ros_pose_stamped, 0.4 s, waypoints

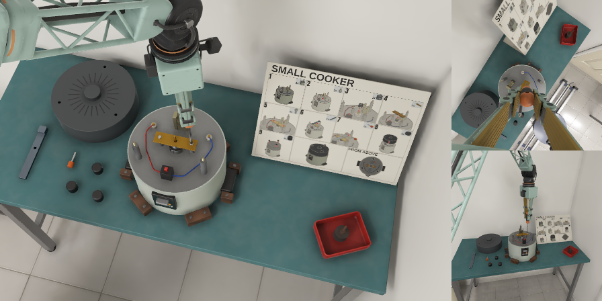R 726 -453 1118, 0 -2 -100, -90 -43 1, 32. Base. Camera 168 -679 2141, 43 10 -90, 24 -97 0
pose: {position: {x: 0.7256, y: -0.4528, z: 1.1185}, orientation: {x: 0.846, y: -0.533, z: 0.005, w: 0.008}}
gripper: {position: 0.0315}
base: {forward: 0.0000, left: 0.0000, turn_left: 0.000}

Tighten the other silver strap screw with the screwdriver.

pose: {position: {x: 0.7273, y: -0.4523, z: 1.1155}, orientation: {x: 0.630, y: -0.777, z: 0.003, w: 0.009}}
gripper: {position: 0.0004}
